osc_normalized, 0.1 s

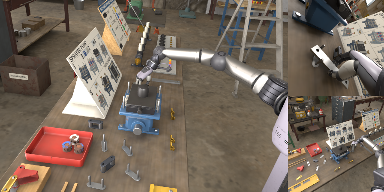R 508 -538 27, 0 0 -100, 93 36 0, 19, tips 13 23 104, 19 55 105, 5 55 105, -8 35 48. Base. Camera 806 553 677, -23 -82 -52, -97 22 8

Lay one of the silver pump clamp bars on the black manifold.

[-0.002, -0.001, 0.030, 0.000, 0.000, 0.000, 0.90, 0.000, 0.000, 0.000, 0.000, 0.000, 0.000, 0.000, 0.000, 0.000, 0.000, 0.000, 0.000, 0.000, 0.000, 0.000]
